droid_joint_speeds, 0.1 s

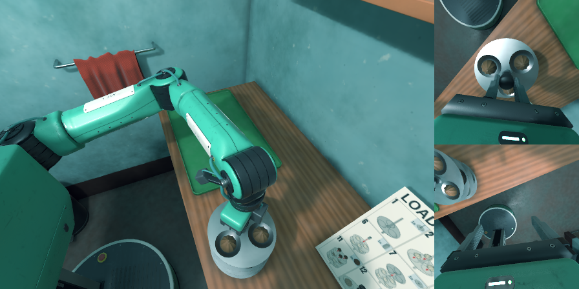R joints 124 51 -96 118 -62 98 -112, 451 -219 302, 0 0 -100, 0 -100 0, 110. L joints 99 16 -86 88 -81 97 -151, 588 -3 205, 0 0 -100, 69 73 0, 31. Torso joints 524. Base. Camera 517 -195 706, 7 66 -74, 99 -16 -4

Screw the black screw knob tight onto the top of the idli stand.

[0.00, 0.00, 0.00, 0.00, 0.00, 0.00, 0.00, 0.00, 0.00, 0.00, 0.00, 0.00, 0.00, 0.00, 0.00, 0.62, 0.000, 0.000, 0.000, 0.00]
